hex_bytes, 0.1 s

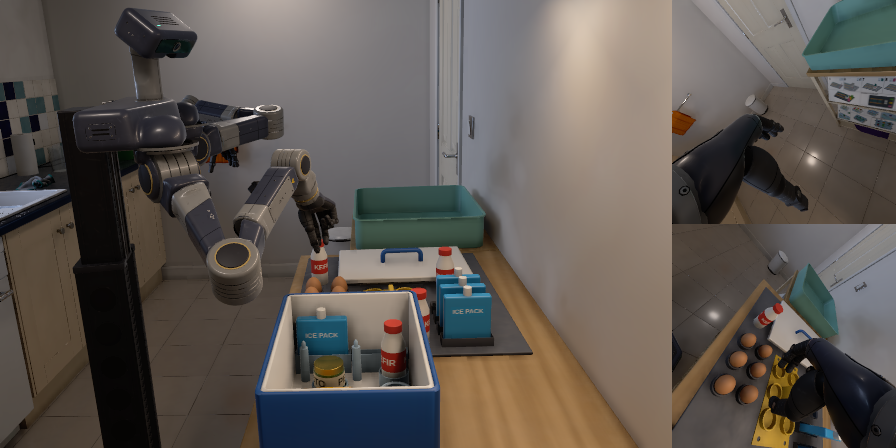R -57 415 1336, 19 98 -5, 18 1 98, 45, tips 15 17 124, 24 77 125, 6 77 125, -10 40 66, -21 39 59. L -404 340 2037, 0 100 0, -58 0 -81, 96, tips 15 12 123, 21 -106 124, 4 -106 125, -13 -107 122, -28 -104 102. Base. Camera 612, -1 27 96, 100 4 0

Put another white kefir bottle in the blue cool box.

85092A8067FF7E47FF88F800800800800800800800800800800800800800800800800800800800800800000800800800800800800800800800800800800800800800800800800
